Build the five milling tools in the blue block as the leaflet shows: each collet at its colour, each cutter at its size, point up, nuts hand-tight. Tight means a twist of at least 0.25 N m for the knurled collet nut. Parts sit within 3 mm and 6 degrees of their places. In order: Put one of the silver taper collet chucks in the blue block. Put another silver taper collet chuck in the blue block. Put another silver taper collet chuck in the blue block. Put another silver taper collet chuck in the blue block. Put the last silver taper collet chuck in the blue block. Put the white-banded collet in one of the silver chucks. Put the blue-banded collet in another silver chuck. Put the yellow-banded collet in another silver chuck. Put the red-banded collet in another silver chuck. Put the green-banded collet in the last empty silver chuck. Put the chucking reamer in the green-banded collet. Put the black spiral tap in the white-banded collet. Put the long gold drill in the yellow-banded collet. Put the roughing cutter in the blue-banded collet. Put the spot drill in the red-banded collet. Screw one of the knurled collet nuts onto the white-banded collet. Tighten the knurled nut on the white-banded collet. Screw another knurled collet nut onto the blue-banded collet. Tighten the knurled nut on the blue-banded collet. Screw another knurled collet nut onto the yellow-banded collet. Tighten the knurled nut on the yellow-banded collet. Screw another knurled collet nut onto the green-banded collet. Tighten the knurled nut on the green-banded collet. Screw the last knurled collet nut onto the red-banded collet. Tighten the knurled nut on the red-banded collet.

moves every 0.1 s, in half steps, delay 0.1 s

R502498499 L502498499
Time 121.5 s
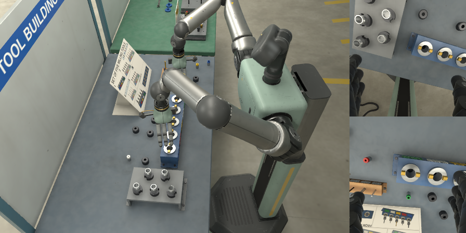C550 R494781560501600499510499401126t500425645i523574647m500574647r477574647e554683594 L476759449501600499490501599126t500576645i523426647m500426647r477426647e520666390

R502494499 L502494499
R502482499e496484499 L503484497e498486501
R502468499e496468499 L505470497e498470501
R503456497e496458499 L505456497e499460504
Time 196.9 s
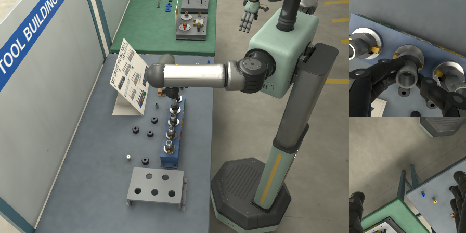C550 R600751638500600499441499419126t500425645i523574647m500574647r477574647e668654623 L483807534503600506517505402016t500516644i523487645m500482646r477422645e475696466

L499496496
hold
L501496496
hold
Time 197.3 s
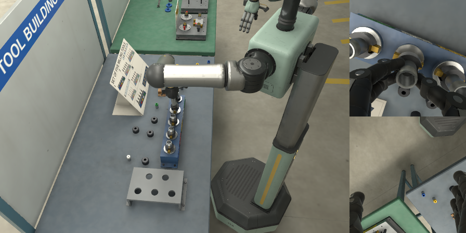C550 R600751638500600499441499419126t500425645i523574647m500574647r477574647e668654623 L483807533503600506517505402016t500516644i523487645m500482646r477422645e475696466

hold
L502496499
L502498499
L502500499
L502502499
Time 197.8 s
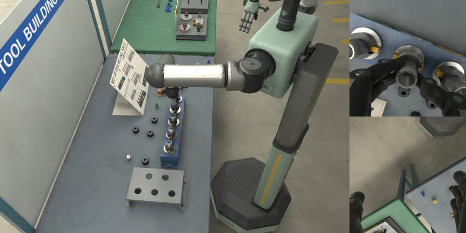C550 R600751638500600499441499419126t500425645i523574647m500574647r477574647e668654623 L483807534503600506517505402016t500516644i523487645m500482646r477422645e475696466

L500502498
L500502498
L500502498
L503506497
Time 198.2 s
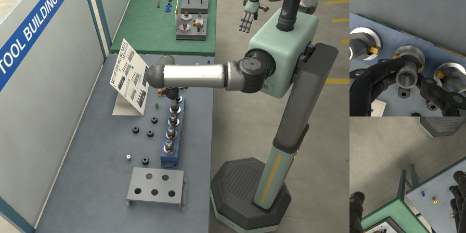C550 R600751638500600499441499419126t500425645i523574647m500574647r477574647e668654623 L483809534503600506517505402016t500516644i523487645m500482646r477422645e475697467

L501506496
L501506496
L500502498
hold
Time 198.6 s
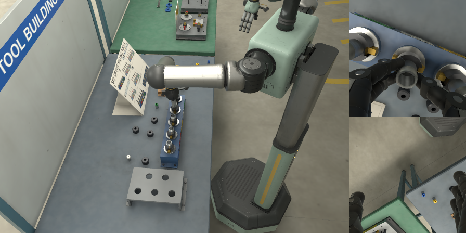C550 R600751638500600499441499419126t500425645i523574647m500574647r477574647e668654623 L483811534503600506517505402016t500516644i523487645m500482646r477422645e475698467

Lt500473487i500522489m500529485
hold
hold
L502498499t500486494i500511495m500515494
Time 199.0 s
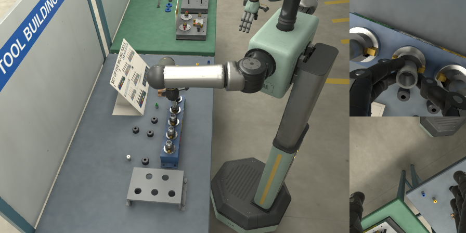C550 R600751638500600499441499419126t500425645i523574647m500574647r477574647e668654623 L483811534503600506517505402016t500517644i523487645m500483646r477422645e475698467

Lt500500499i500499500m500500501
Lm500499500
L501498496t500500499i500499500
Lm500500499
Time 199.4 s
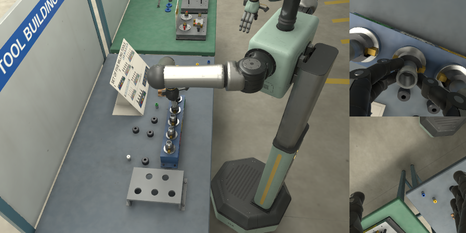C550 R600751638500600499441499419126t500425645i523574647m500574647r477574647e668654623 L483811534503600506517505402021t500519644i523485646m500480647r477422645e475699467

Lt500501500i500499500m500500499
Lt500504500i500495500m500496500r500498499
Lt500509501i500489500m500492500r500487493
Lt500510501i500487500m500492500r500486492
Lt500506501i500493501m500496500r500486492
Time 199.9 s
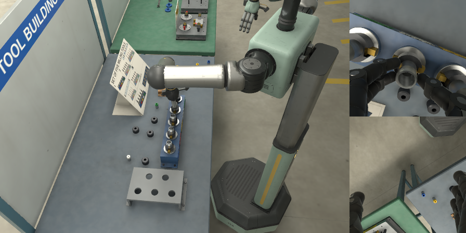C550 R600751638500600499441499419126t500425645i523574647m500574647r477574647e668654623 L483811534503600506517505402034t500525644i523476646m500474646r477413641e475699467

Lm500500501r500487491
Lm500502500r500489492
L502486499498500501500i500501500r500492493
L502464499495500503500m500501500
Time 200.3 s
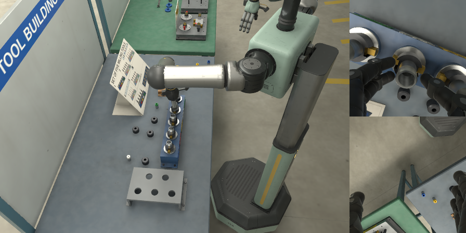C550 R600751638500600499441499419126t500425645i523574647m500574647r477574647e668654623 L483811534503600506517505402037t500528645i523473647m500473647r477401632e475699467

L502450499493500504500e500468516
L502448499493500504500e500462516
L502460499495500503500r500499499
L500482498
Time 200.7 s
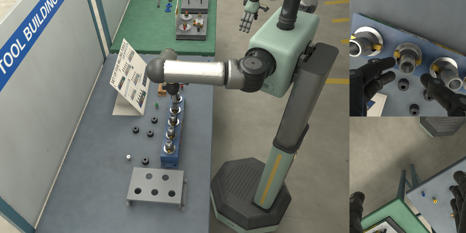C550 R600751638500600499441499419126t500425645i523574647m500574647r477574647e668653623 L483800534500600501517501401036t500528645i523474647m500474647r477398629e475691470

hold
hold
hold
Lt500502501i500496501m500498501
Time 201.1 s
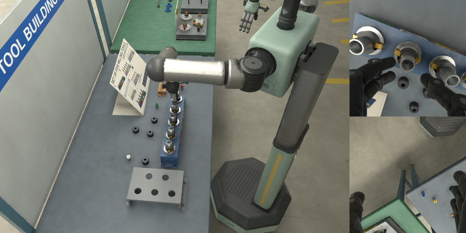C550 R600751638500600499441499419126t500425645i523574647m500574647r477574647e668653623 L483800534500600500517500401036t500528645i523474647m500474647r477398629e475691470

Lt500514504i500483503m500486503
Lt500527504i500457501m500469503
Lt500539501i500433485m500459500
Lt500535498i500443481m500465497
Lt500524496i500470486m500479496
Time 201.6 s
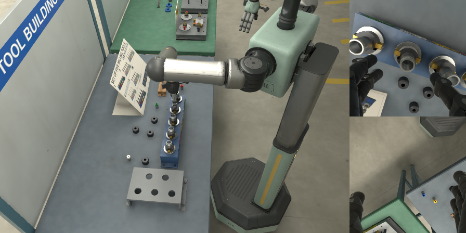C550 R600751638500600499441499419126t500425645i523574647m500574647r477574647e668653623 L483800534500600500517500401085t500550650i523434649m500447651r477398629e475691470

Lt500514496i500487491
Lt500508497i500493494
Lt500505498
L493496486500504500500t500499499m500503500
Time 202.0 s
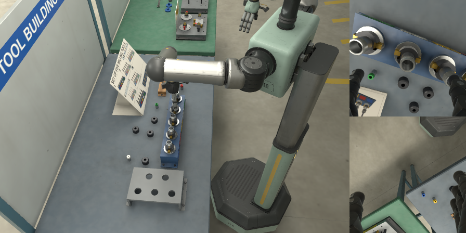C550 R600751638500600499441499419126t500425645i523574647m500574647r477574647e668653623 L483800534500600500517500401126t500573646i523401632m500427647r477398629e475691470

L478490470500508500500t500494500m500507500
L459496449500514500500t500491500m500509500
L441512428500522500500t500489499m500510499
L434526416500526500500t500491499m500510499
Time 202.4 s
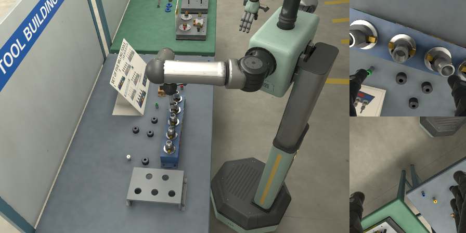C550 R600751638500600499441499419126t500425645i523574647m500574647r477574647e668653623 L479799528500600500511500401118t500569646i523398629m500433647r477398629e475690464

L430532413500530500500t500492499m500510499
L432532416500534500500t500494500m500510500
L433530418500534502500t500494500m500511500
L431532418500534502500t500493500m500512500
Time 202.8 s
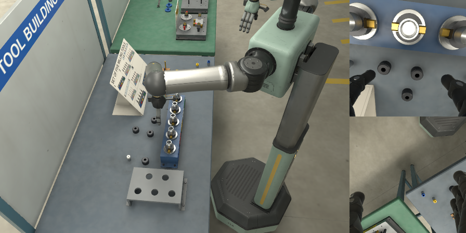C550 R600751638500600499441499419126t500425645i523574647m500574647r477574647e668653623 L464806510501600500489500401096t500559645i523398629m500446646r477398629e475692450

Re496498499 L431532418500536502500t500492500m500512500e508524457
L432532416500536502500t500492500m500512500e507530461
L432532414500536502500t500492500m500512500e508524469
L434530416500534500500t500491500m500512500e508524477
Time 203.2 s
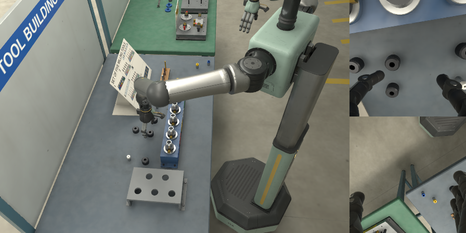C550 R600751638500600499441499419126t500425645i523574647m500574647r477574647e668653623 L449813493500600500463500407075t500552645i523398629m500459646r477398629e477696439

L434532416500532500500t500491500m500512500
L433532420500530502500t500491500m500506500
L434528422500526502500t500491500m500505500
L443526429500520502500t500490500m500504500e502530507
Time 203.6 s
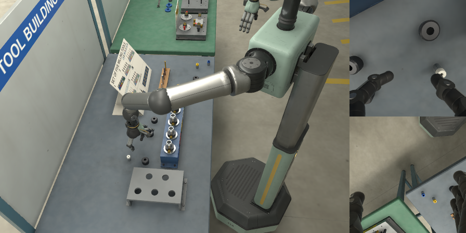C550 R600751637500600499441499419126t500425645i523574647m500574647r477574647e667653623 L434820475501600500442500419053t500543645i523398629m500472646r477398629e478701436

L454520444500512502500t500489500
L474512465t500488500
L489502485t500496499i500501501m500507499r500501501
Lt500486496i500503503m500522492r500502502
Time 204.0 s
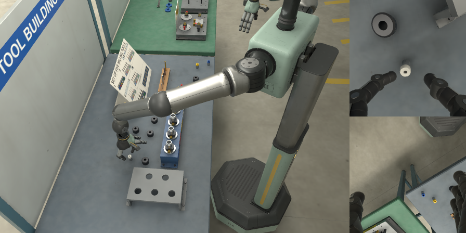C550 R600751637500600499441499419126t500425645i523574647m500574647r477574647e668653623 L424825462500600500434500425036t500530645i523398629m500476646r477398629e479706438

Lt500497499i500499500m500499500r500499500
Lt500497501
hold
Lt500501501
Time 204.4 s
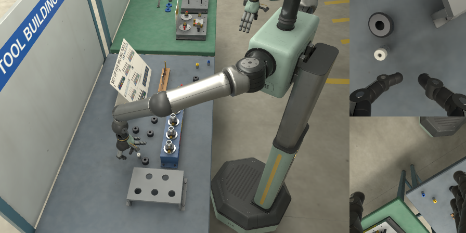C550 R600751638500600499441499419126t500425645i523574647m500574647r477574647e667653623 L424825462500600500434500425028t500525644i523398630m500480646r477397629e479706438

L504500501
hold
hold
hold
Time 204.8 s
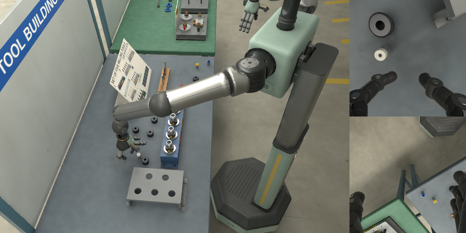C550 R600751638500600499441499419126t500425645i523574647m500574647r477574647e667653623 L424825462500600500434500425032t500526645i523399630m500476646r477397629e479706438

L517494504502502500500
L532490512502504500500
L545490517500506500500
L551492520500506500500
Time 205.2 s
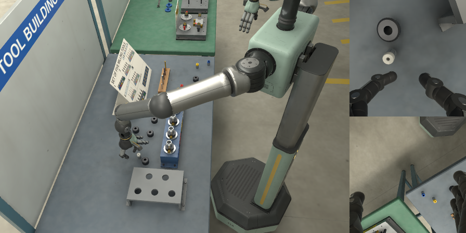C550 R600751638500600499441499419126t500425645i523574647m500574647r477574647e667653623 L429824464500600500433500426032t500526645i523399630m500476646r477397629e479705435

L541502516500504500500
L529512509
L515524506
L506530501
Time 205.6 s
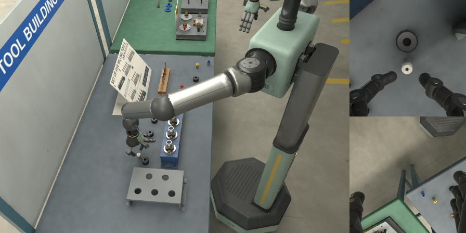C550 R600751638500600499441499419126t500425645i523574647m500574647r477574647e667653623 L436826467500600500431500428032t500526645i523399630m500476646r477397629e480704431

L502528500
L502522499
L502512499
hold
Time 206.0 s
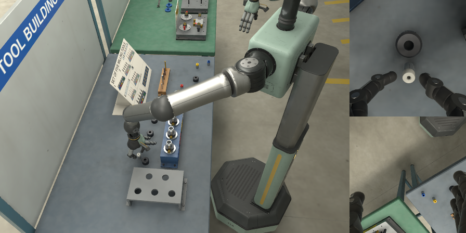C550 R600751638500600499441499419126t500425645i523574647m500574647r477574647e667653623 L436832468500600500431500428032t500526645i523399630m500476646r477397629e480708434

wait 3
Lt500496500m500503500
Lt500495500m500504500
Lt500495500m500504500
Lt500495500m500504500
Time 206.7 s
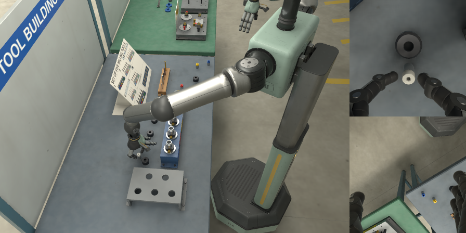C550 R600751638500600499441499419126t500425645i523574647m500574647r477574647e667653623 L436832468500600500431500428025t500522645i523399630m500479646r477397629e480708434

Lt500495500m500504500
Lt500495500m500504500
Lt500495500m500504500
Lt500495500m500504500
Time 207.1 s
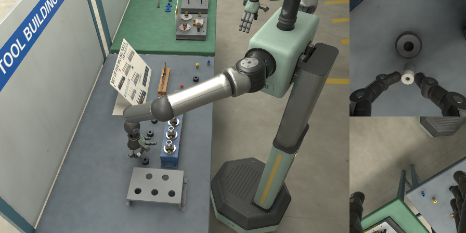C550 R600751638500600499441499419126t500425645i523574647m500574647r477574647e667653623 L436832467500600500431500428017t500518645i523399630m500483646r477397629e480708434

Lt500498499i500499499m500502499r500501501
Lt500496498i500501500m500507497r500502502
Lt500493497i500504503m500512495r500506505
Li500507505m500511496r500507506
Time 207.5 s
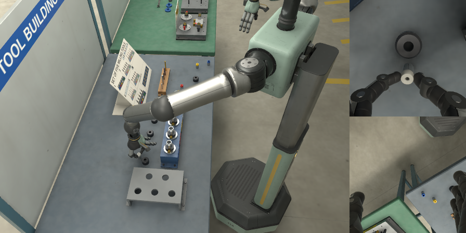C550 R600751638500600499441499419126t500425645i523574647m500574647r477574647e667653623 L436832467500600500431500428015t500517645i523402633m500484646r477399631e480708434

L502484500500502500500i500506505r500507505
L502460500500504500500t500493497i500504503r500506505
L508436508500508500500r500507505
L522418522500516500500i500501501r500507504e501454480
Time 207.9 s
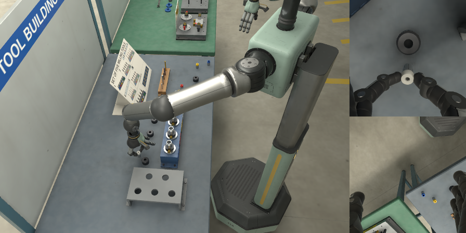C550 R600751638500600499441499419126t500425645i523574647m500574647r477574647e667653623 L436827468500600500429500429014t500516645i523410639m500484646r477406636e480706432

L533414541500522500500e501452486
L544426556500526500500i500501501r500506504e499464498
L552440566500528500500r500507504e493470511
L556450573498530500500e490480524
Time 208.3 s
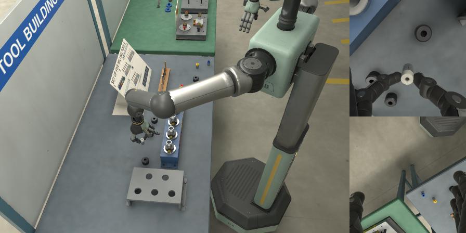C550 R600751637500600499441499419126t500425645i523574647m500574647r477574647e667653623 L444810478500600501418500443014t500516644i523411640m500484646r477413641e481696428

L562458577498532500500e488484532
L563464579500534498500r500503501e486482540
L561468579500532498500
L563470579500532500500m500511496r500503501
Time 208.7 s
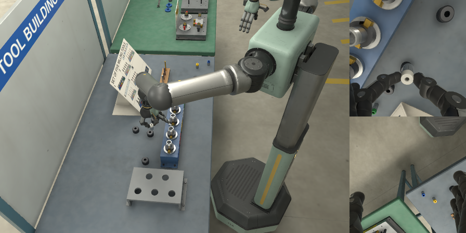C550 R600751638500600499441499419126t500425645i523574647m500574647r477574647e667653623 L457801495500600500407500464014t500516644i523411640m500484646r477420644e479692433

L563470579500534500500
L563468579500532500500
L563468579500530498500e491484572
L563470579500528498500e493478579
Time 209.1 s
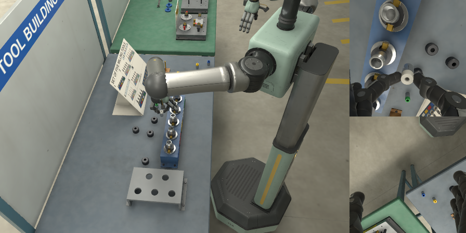C550 R600751638500600499441499419126t500425645i523574647m500574647r477574647e667653623 L471794514500600500400500490014t500516644i523411640m500484646r477422645e476688449

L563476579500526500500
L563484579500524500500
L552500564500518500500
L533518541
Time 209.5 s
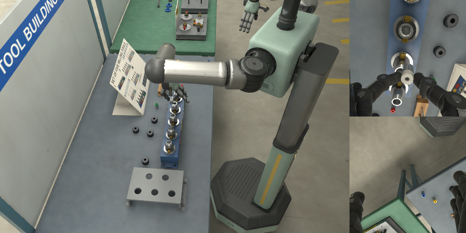C550 R600751638500600499441499419126t500425645i523574647m500574647r477574647e667653623 L483791530500600500400500507014t500516644i523411640m500484646r477422645e475686462

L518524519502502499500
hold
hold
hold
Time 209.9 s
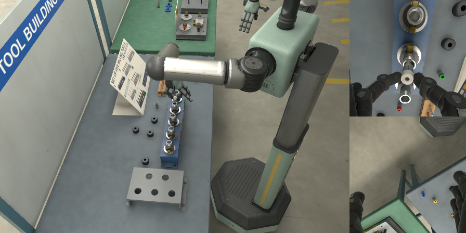C550 R600751638500600499441499419126t500425645i523574647m500574647r477574647e667653623 L486795534500600500400500509014t500516644i523411640m500484646r477422645e475689469

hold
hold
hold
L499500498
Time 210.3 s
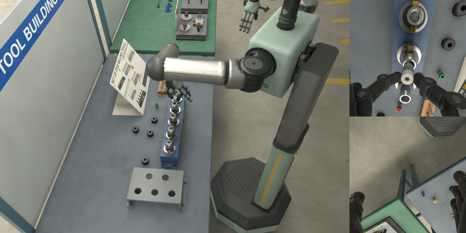C550 R600751638500600499441499419126t500425645i523574647m500574647r477574647e668653623 L486795534500600500400500509014t500516644i523411640m500484646r477422645e475689469

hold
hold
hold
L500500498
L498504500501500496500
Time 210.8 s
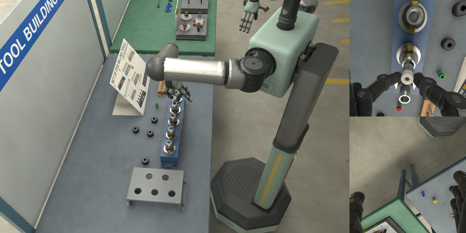C550 R600751638500600499441499419126t500425645i523574647m500574647r477574647e668653623 L486795534500600500400500509014t500516644i523411640m500484646r477422645e475689469

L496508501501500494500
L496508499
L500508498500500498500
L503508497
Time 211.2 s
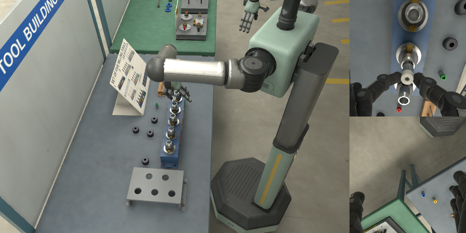C550 R600751638500600499441499419126t500425645i523574647m500574647r477574647e668653623 L485797535503600501400503509014t500516644i523411640m500484646r477422645e475690469

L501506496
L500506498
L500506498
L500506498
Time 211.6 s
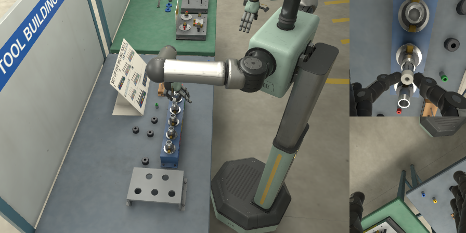C550 R600751638500600499441499419126t500425645i523574647m500574647r477574647e668653623 L485799535504600501400504509014t500516644i523411640m500484646r477422645e475691469

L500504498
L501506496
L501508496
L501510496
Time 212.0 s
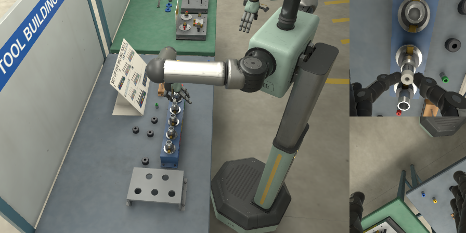C550 R600751638500600499441499419126t500425645i523574647m500574647r477574647e668653623 L485800534504600501400504509014t500516644i523411640m500484646r477422645e475692469

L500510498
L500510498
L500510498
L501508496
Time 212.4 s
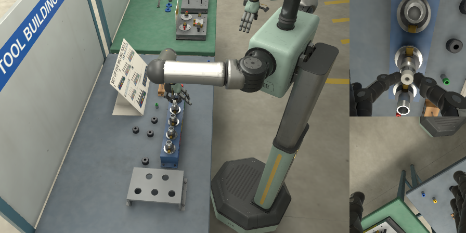C550 R600751638500600499441499419126t500425645i523574647m500574647r477574647e668653623 L485803535504600501400504509014t500516644i523411640m500484646r477422645e475694470

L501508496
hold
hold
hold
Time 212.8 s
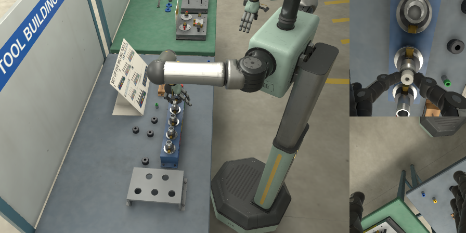C550 R600751638500600499441499419126t500425645i523574647m500574647r477574647e668653623 L485804534504600501400504509014t500516644i523411640m500484646r477422645e475695470

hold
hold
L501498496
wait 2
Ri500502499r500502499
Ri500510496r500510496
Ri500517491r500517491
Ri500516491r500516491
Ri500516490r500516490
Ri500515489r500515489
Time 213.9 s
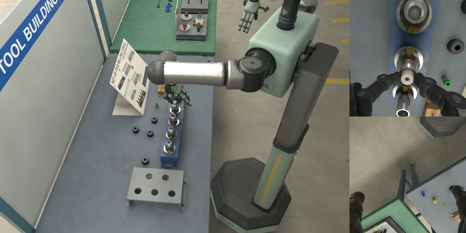C550 R600751638500600499441499419126t500425645i523589639m500574647r477589639e668653623 L485804534504600501400504509014t500516644i523411640m500484646r477422645e475695470

hold
hold
hold
Rt500504500m500497500 Lt500497499m500506498
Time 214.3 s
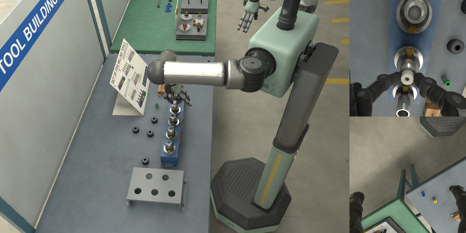C550 R600751638500600499441499419126t500424645i523602629m500574647r477602629e668653623 L485804534504600501400504509014t500516644i523411640m500484646r477422645e475695470

Rt500507500m500493500 Lt500499500m500501500
Rt500510500m500490500 Lt500501500m500499500
Rt500510500m500490500
Rt500509500m500490500 L501500496t500501500m500499500
Rt500508500m500490500 Lt500501500m500499500
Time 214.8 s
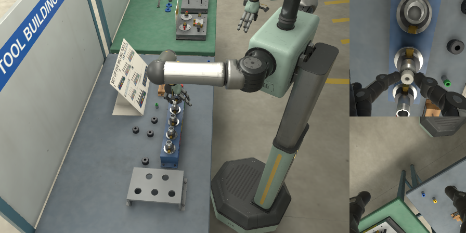C550 R600751638500600499441499419106t500437646i523602629m500561647r477602629e668653623 L485804534504600501400504509018t500518645i523411640m500482646r477422645e475695470

Rt500506499m500489499 Lt500506500i500499499m500495500r500498499
Rt500506499m500489499 Lt500509500i500493495m500494500r500488494
Rt500506500m500489500 Li500492494r500486492
Rt500507500m500489500 Lt500504500i500491493r500486492
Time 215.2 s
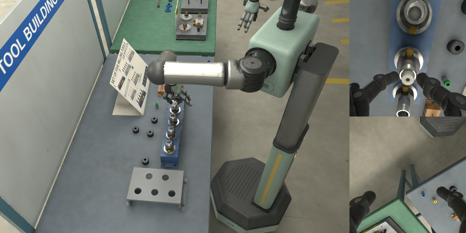C550 R600751638500600499441499419089t500443645i523602629m500549646r477602629e668653623 L485805534504600501400504509027t500523645i523408638m500478646r477416642e475695470

Rt500508500m500489500 Lr500487491
Rt500509500m500488500 Lr500489492
Rt500509499m500488500 Li500496497
Rt500509500m500488500 Lr500496496
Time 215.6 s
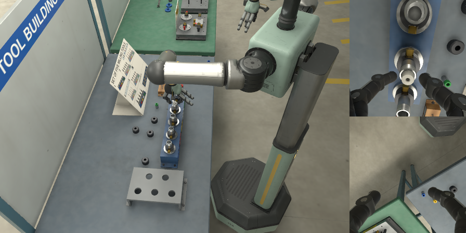C550 R600751638500600499441499419068t500451645i523602629m500536646r477602629e668653623 L485805534504600501400504509032t500526645i523404635m500476646r477400632e475695470

Rt500509500m500490500 Li500496497
Rt500509500m500495500 Li500496496r500499499
Rt500510500m500496500 Lr500496496
Rt500511500 Li500496497r500496496
